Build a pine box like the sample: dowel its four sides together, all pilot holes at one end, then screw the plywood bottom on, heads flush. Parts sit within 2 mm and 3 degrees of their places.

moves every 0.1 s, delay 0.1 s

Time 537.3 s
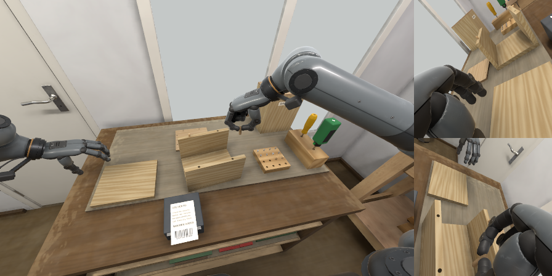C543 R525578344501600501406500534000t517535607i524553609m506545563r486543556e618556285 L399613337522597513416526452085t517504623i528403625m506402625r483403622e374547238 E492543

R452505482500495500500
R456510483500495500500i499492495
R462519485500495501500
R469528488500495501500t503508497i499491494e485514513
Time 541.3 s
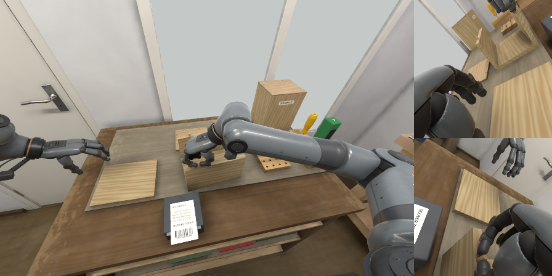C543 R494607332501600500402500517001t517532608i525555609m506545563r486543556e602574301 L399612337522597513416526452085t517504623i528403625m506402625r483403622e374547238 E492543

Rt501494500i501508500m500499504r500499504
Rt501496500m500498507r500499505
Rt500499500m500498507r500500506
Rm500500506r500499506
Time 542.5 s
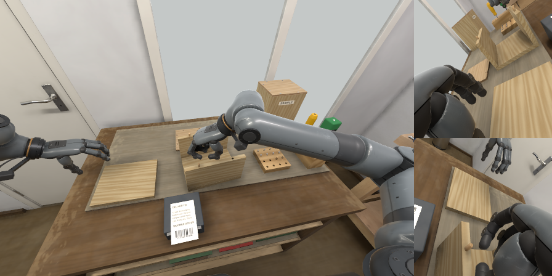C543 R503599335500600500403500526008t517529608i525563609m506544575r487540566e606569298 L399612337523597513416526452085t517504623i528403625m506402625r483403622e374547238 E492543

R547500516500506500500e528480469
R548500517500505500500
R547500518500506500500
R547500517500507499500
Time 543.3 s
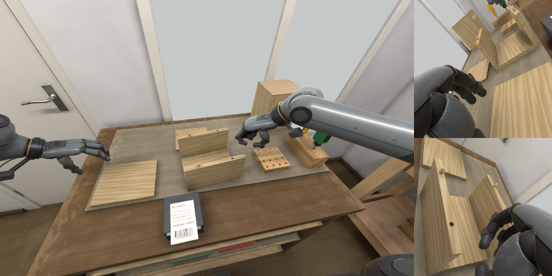C543 R543599350500600501412500547008t517529608i525563609m506544575r487540566e623552274 L399612337523597513416526452085t517504623i528403625m506402625r483403622e374547238 E492543

R547502517500516499500
R546504516500517500500
R543510515500516500500
R537518513500513500500
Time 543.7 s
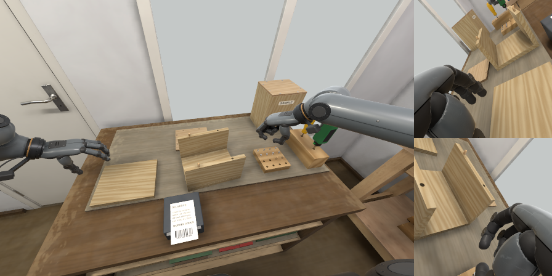C543 R563600357500600501426500567008t517529608i525563609m506544575r487540566e625541265 L399612337523597513416526452085t517504623i528403625m506402625r483403622e374547238 E492543

R531528511500510500500
R525538509500508499500e502512503
R520543507500507499500
R516542506500506500500
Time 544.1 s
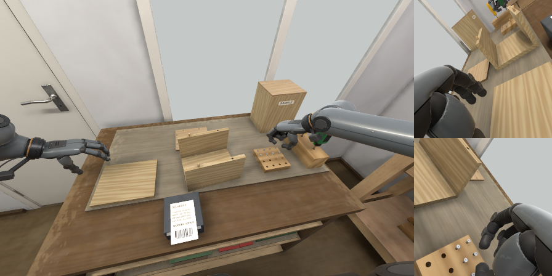C543 R576614362500600500436500577008t517529608i525563609m506544575r487540566e625541264 L399612337522597513416526452085t517504623i528403625m506402625r483403622e374547238 E492543

R512537504500504500500
R506529502
R502519500
R500508499
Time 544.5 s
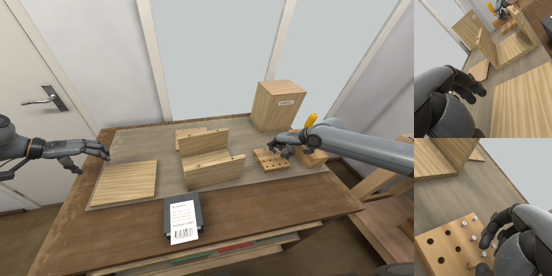C543 R580628363500600500440500580008t517529608i525563609m506544575r487540566e626551266 L399613337522597513416526452085t517504623i528403625m506402625r483403622e374547238 E492543

hold
hold
hold
R501506501
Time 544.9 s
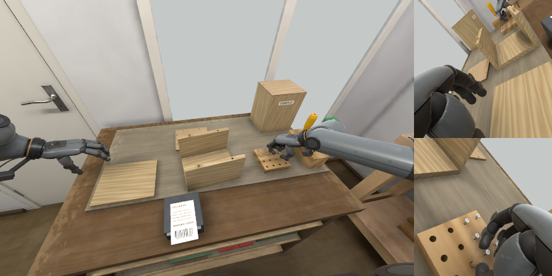C543 R580629363500600500440500580008t517529608i525563609m506544575r487540566e626552266 L399613337522597513416526452085t517504623i528403625m506402625r483403622e374547238 E492543

R501512500
R500513500
R500511500
R501506500
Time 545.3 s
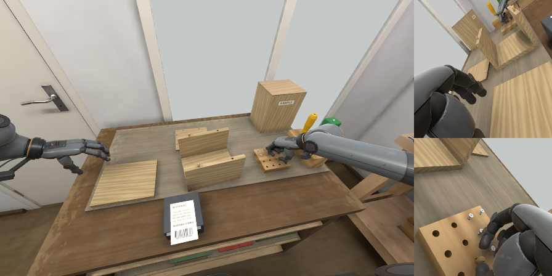C543 R580634363500600500440500580008t517529608i525563609m506544575r487540566e626555266 L399613337522597513416526452085t517504623i528403625m506402625r483403622e374547238 E492543

hold
hold
hold
hold
Ri500499500
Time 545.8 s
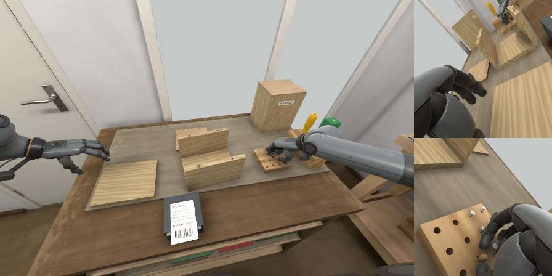C543 R581635363500600500440500580008t517529608i525563609m506544575r487540566e626556266 L399613337522597513416526452085t517504623i528403625m506402625r483403622e374547238 E492543

Rt500505500i499495500
hold
Ri499495500
Rt500503500i499495500
Ri499495500
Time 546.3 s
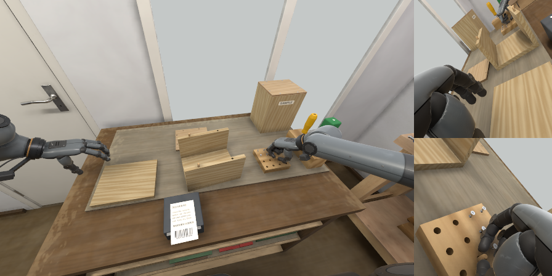C543 R581635363500600500440500580001t517533608i525558609m506544575r487540566e626556266 L399613337522597513416526452085t517504623i528403625m506402625r483403622e374547238 E492543

Rt500503500i499495500
Rt501500499i500499499
Rt502505496i500495496m500500498r500500499
Rt502511493i499490492m500500497r500500497
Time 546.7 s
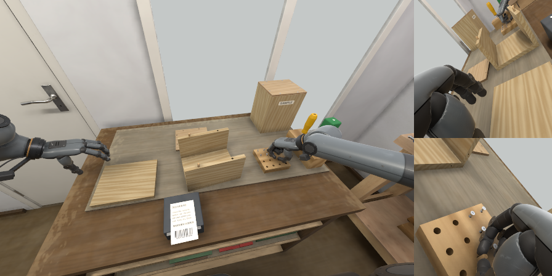C543 R581635363500600500440500580000t517534608i525554610m506544575r487540566e626556266 L399613337522597513416526452085t517504623i528403625m506402625r483403622e374547238 E492543

Rt502514492i499487491
Rt502513494m500500497r500500497
Rt502512495i499488493m500500497r500500497
R500496500t502507498i499492496m500500497r500500497
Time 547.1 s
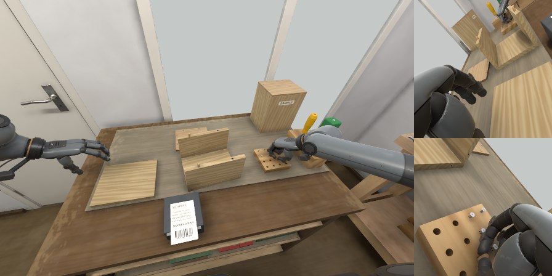C543 R581635363500600500440500580000t517536606i525554608m506544572r487540563e626556266 L399613337522597513416526452085t517504623i528403625m506402625r483403622e374547238 E492543

R500490500t502505498i500493496m500500497r500500497
R500481500m500500497r500500497
R500473500m500500497
R497463500m500500497r500501498
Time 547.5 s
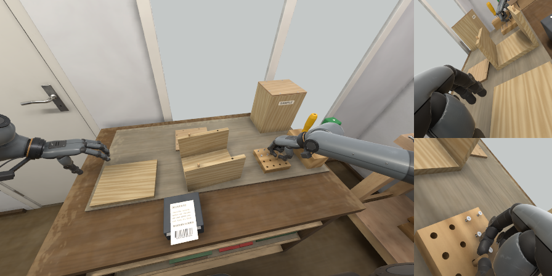C543 R581631363500600500440500580000t517536607i525554609m506544568r487540560e626553266 L399613337522597513416526452085t517504623i528403625m506402625r483403622e374547238 E492543

R493453501500499500500
R490448502500498500500m500501498r500501499
R489448503500498500500
R487449504500498500500r500501499
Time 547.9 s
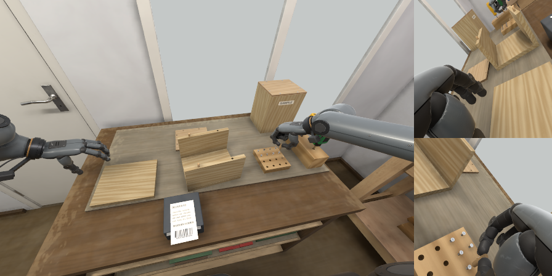C543 R578612364501600501439500579000t517535607i525554609m506544565r487541558e625542264 L399613337522597513416526452085t517504623i528403625m506402625r483403622e374547238 E492543

R484452504500498500500
R479461506499497500500
R472471508499496500500
R463483510500495500500
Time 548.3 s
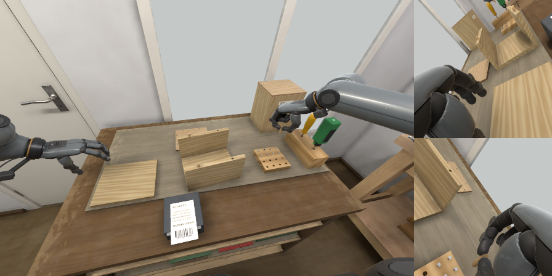C543 R571592365501600500436500577000t517535607i525554609m506545564r487542557e624541267 L399613337522597513416526452085t517504623i528403625m506402625r483403622e374547238 E492543

R455493512500494500500
R450498513500494500500e484527540
R448499513500494501500
R447499513501493501500t502506497r500501499
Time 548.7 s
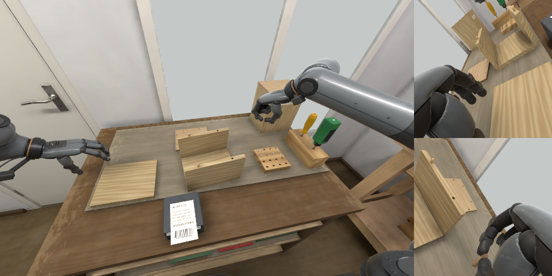C543 R553587370501600500430501572000t517535607i525554609m506545564r487542557e620554281 L399613337522597513416526452085t517504623i528403625m506402625r483403622e374547238 E492543

R447500513501493500500t502507497i500492495
R448503513500493500500t502508497i499491495
R449507513500494500500t502509497i499491494
R456514511501494500500t502510496i499489493
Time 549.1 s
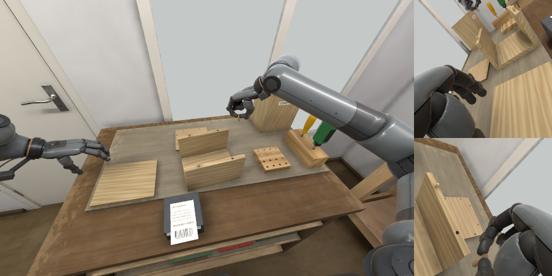C543 R530587376501600500423501564000t517535607i525554609m506545564r486543556e608562298 L399613337522597513416526452085t517504623i528403625m506402625r483403622e374547238 E492543

R466520508501495500500t503512495i499488492
R479523505501497501500t503513494i499487491
R491522502500498501500t503512495i499488492m500500499
R499516501t502507497i499492494
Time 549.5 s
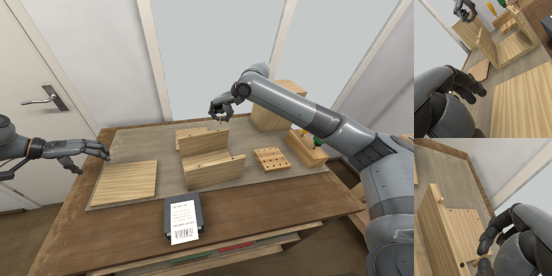C543 R515595380501600500419501558000t516536607i525554609m506545564r486543556e598567306 L399613337522597513416526452085t517504623i528403625m506402625r483403622e374547238 E492543

R500507500t502506498i499492495
hold
hold
R500500500t502506497
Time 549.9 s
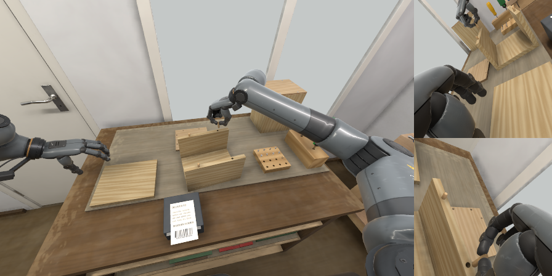C543 R514599380501600500418501558000t516536608i524553609m506545563r486543556e597569306 L399613337522597513416526452085t517504623i528403625m506402625r483403622e374547238 E492543

R499504500
R497509500
R497509500
R499507500
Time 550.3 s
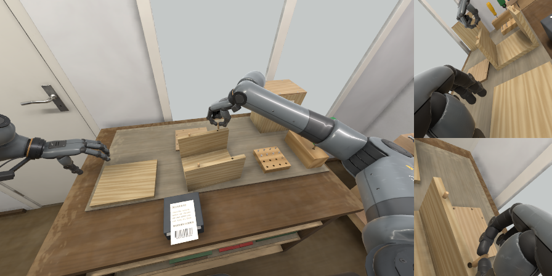C543 R513601380501600500418501558000t516535608i524553609m506545563r486543556e596570306 L399613337522597513416526452085t517504623i528403625m506402625r483403622e374547238 E492543

R500506500
R500506500
R500508500
R500509499t502508497
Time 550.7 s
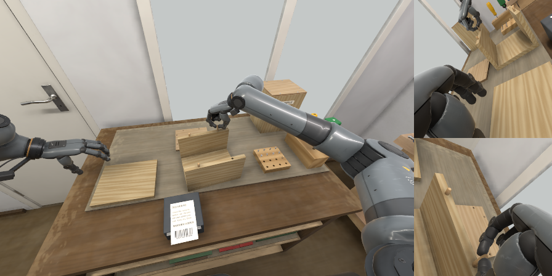C543 R513604380500600500418500558000t516535608i524553609m506545563r486543556e596571306 L399613337522597513416526452085t517504623i528403625m506402625r483403622e374547238 E492543

R500511499
R500512499t503510496i500491494
R500510499t503512495i499490494
Rt503513494i499489493
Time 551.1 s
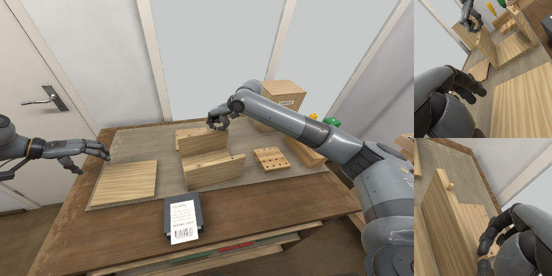C543 R513607380500600501418500558000t516534608i524553608m506545563r486543556e596572305 L399613337522597513416526452085t517504623i528403625m506402625r483403622e374547238 E492543

R501503500t504515493i499488492
R501500500t504516493i499486491
hold
hold
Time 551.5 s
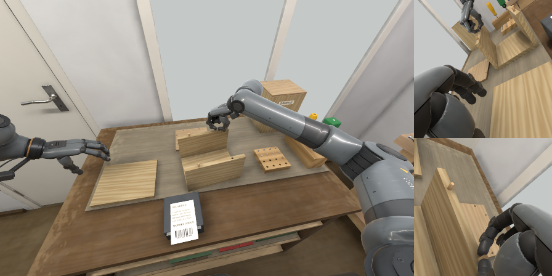C543 R513607380500600500418500558000t516535607i524553609m506545563r486543556e596572305 L399613337522597513416526452085t517504623i528403625m506402625r483403622e374547238 E492543

Ri499486490
R500501500
hold
hold
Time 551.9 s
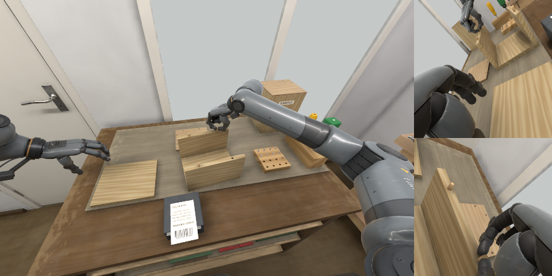C543 R513607380500600500418500558000t516535608i524553609m506545563r486543556e596572305 L399613337522597513416526452085t517504623i528403625m506402625r483403622e374547238 E492543

hold
hold
R500500500t503512494i499488492
R500498500t501505498i499495497
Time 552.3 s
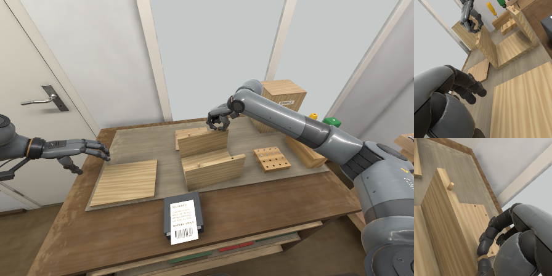C543 R513607380500600500418500558000t516535608i524553609m506545563r486543556e596572305 L399613337522597513416526452085t517504623i528403625m506402625r483403622e374547238 E492543

R500492500t500499500i500501500
R500486500
R503483499501501500500t500498500i500502500
R508487497500503500500t501495500i501507500m500499503r500499503e508490497
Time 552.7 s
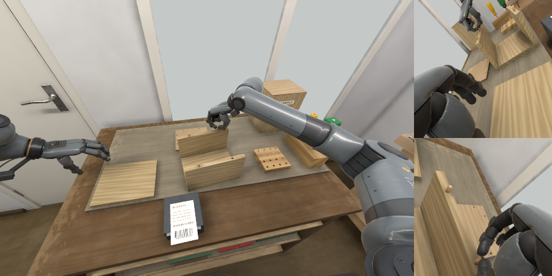C543 R513604380500600500418500558000t516535608i525553609m506545563r486543556e596571305 L399613337522597513416526452085t517504623i528403625m506402625r483403622e374547238 E492543

R519497496500506500500t501494500i501509500m500500506r500499505
R531505494500508500500t501496500m500501507r500499505
R540511492500511500500m500500506r500499505
R544514491500512500500m500500505r500499505
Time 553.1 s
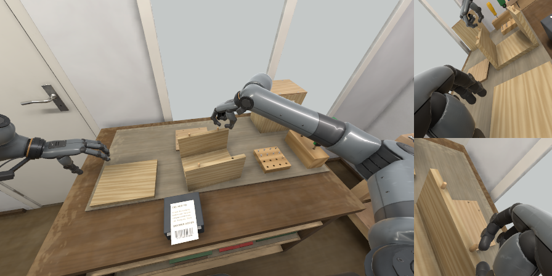C543 R521602378500600500423500564007t517530608i525562609m506545568r487542560e603568301 L399613337523597513416526452085t517504623i528403625m506402625r483403622e374547238 E492543

R546515490500512500500m500499504r500499505
R546515490500511500500m500499503
R546515490499510500500
R545515490499509500500m500500501
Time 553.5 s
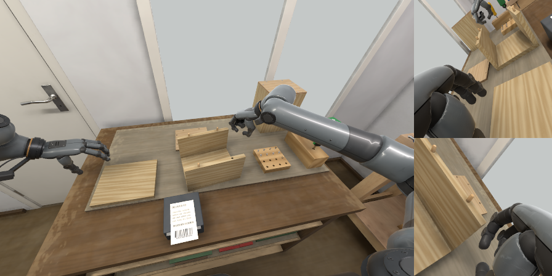C543 R540608374500600501436499576008t517529608i525563609m506544574r487540566e615566288 L399612337523597513416526452085t517504623i528403625m506402625r483403622e374547238 E492543

R545515490500508500500
R546516490500507499500
R546515490500506499500
R547515491500506500500e509473476
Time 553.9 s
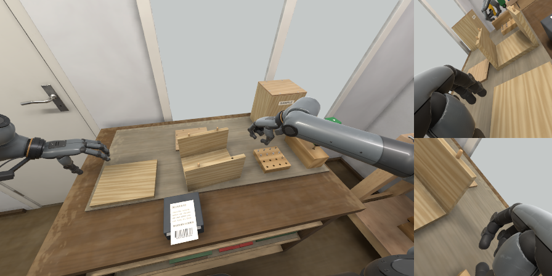C543 R560614370500600501445500584008t517529608i525563609m506544575r487540566e623559275 L399612337523597513416526452085t517504623i528403625m506402625r483403622e374547238 E492543

R547515491500505500500e506471479
R545515491500504500500
R537516492499503500500
R529517494
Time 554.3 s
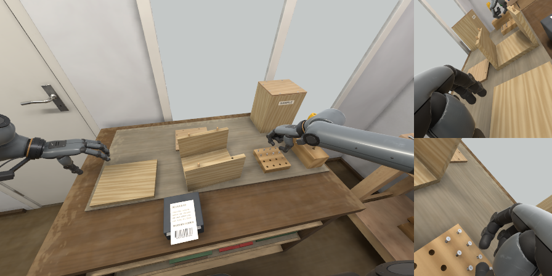C543 R580621366500600501452499587008t517529608i525563609m506544575r487540566e626548266 L399612337523597513416526452085t517504623i528403625m506402625r483403622e374547238 E492543

R516518496
R506517498
R501511500
hold
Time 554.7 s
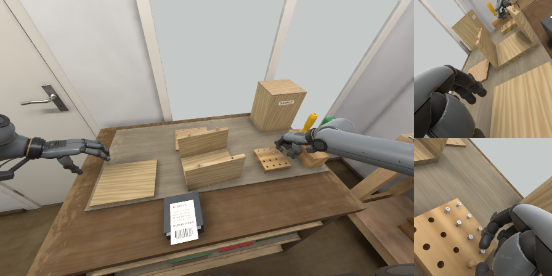C543 R588628364500600500453500588008t517529608i525563609m506544575r487540566e626548264 L399612337522597513416526452085t517504623i528403625m506402625r483403622e374547238 E492543

hold
hold
R500506500
R500512500
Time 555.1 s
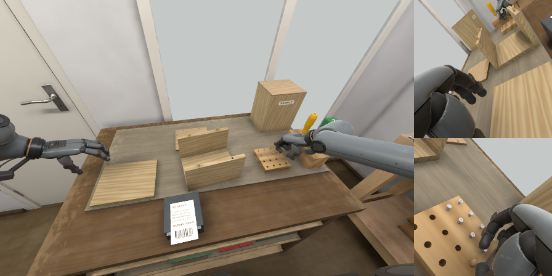C543 R588629364501600500453500588008t517529608i525563609m506544575r487540566e626549264 L399612337522597513416526452085t517504623i528403625m506402625r483403622e374547238 E492543

R500514499500501500500
R500510499
R500506499
hold
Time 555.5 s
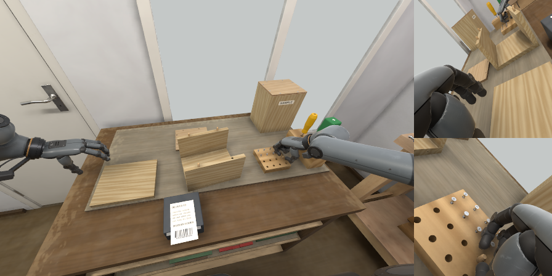C543 R588634364501600500453500588008t517529608i525563609m506544575r487540566e626552265 L399612337522597513416526452085t517504623i528403625m506402625r483403622e374547238 E492543

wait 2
Rt500505500i499495500
hold
Ri499495500
Rt500502500i499495500
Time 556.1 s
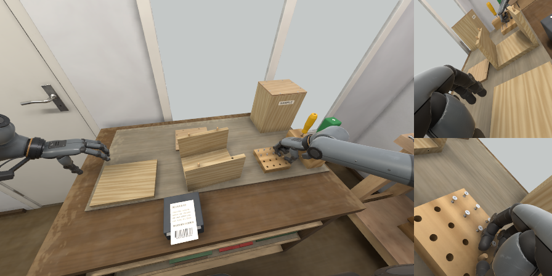C543 R588635364501600500453500588003t517532608i525560609m506544575r487540566e626553265 L399612337522597513416526452085t517504623i528403625m506402625r483403622e374547238 E492543

Rt500502500i499495500
Rt500502500i499495500
Rt500499500i500499500
Rt501504497i500495496m500500499r500500499
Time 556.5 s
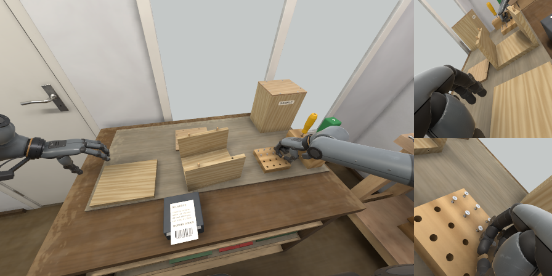C543 R588635364501600500453500588000t517535608i525555610m506544575r487540566e626553265 L399612337522597513416526452085t517504623i528403625m506402625r483403622e374547238 E492543

Rt502511494i499490493m500500497r500500497
Rt503515492i499487491
Rm500500497r500500497
Rt502510496i499489494m500500497r500500497
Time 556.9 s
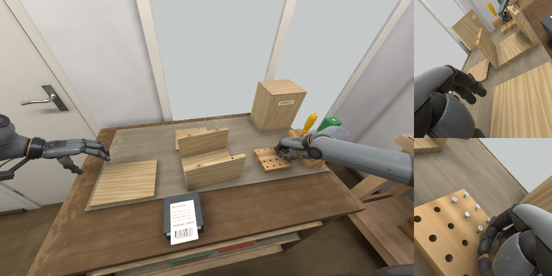C543 R588635364501600500453500588000t517536607i525554609m506544572r487541564e626553265 L399612337522597513416526452085t517504623i528403625m506402625r483403622e374547238 E492543

R500496500t502506498i500493496m500500497
R500490500m500500497r500500497
R500482500m500500497r500500497
R500474500m500500497
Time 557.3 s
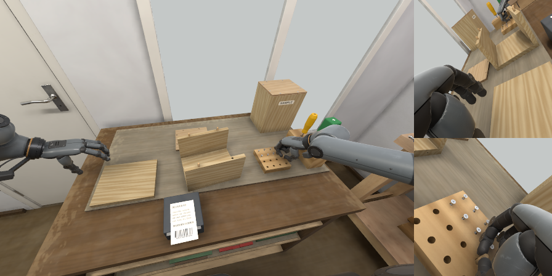C543 R588633364501600500453500588000t517536607i525554609m506544569r487541561e626551264 L399612337522597513416526452085t517504623i528403625m506402625r483403622e374547238 E492543

R498464499500498500500m500500497r500501497
R494455497500497500500
R490448497500496500500t502507497i500492495m500501498
R489446496500495500500m500501498r500501499
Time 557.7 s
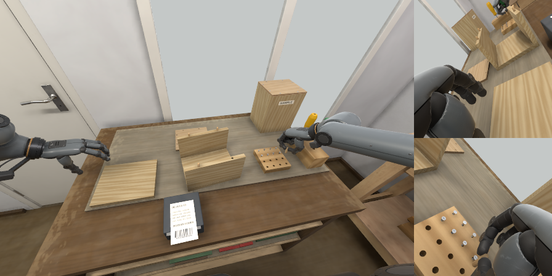C543 R587618364501600500452500588000t517536607i525554609m506544565r487541557e625540262 L399612337522597513416526452085t517504623i528403625m506402625r483403622e374547238 E492543

R487449495500495500500t502509496i499490494
R485452495499494500500t502511495i499489492
R480460493499494500500t503512494i499488491r500501500
R474470491500494501500t503513493i499486490
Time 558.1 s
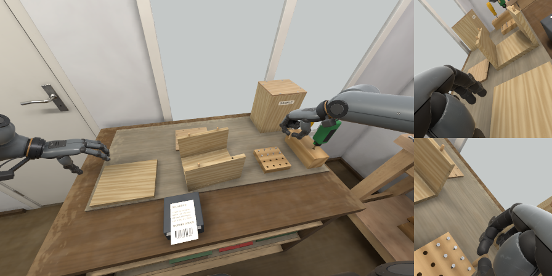C543 R582596362501600501445500584000t516536607i525554609m506545564r486542556e622527259 L399612337522597513416526452085t517504623i528403625m506402625r483403622e374547238 E492543

R466482488500494501500t504514493
R458491485499493500500
R453498483499490500500
R450500483500486500500
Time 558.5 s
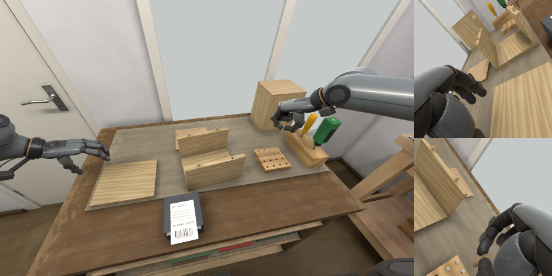C543 R567587356501600500437500578000t516536607i525554609m506545563r486543556e621525259 L399612337522597513416526452085t517504623i528403625m506402625r483403622e374547238 E492543

R449500482500482501500
R450500482500478501500
R452502483500476500500e498545534
R451506483500475500500e491540537
